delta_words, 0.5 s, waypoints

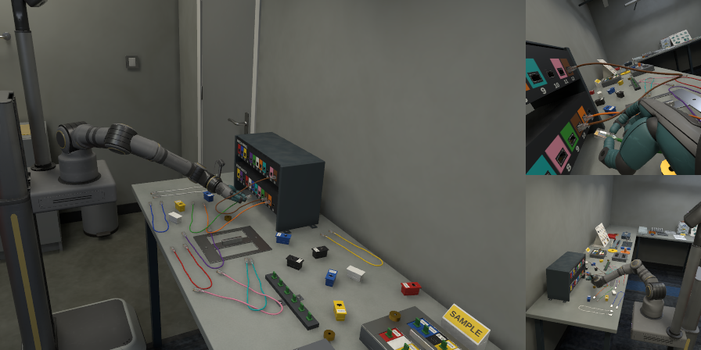R -28 626 1369, 91 40 12, 14 -3 -99, 2, tips 14 28 91, 15 47 92, 5 38 53. Base. Camera 706, 2 36 93, 100 -5 0

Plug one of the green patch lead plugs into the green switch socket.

R right 8 down 7 near 3 tipaway 0 close 2t501508496i501492495m500500501 B500500500
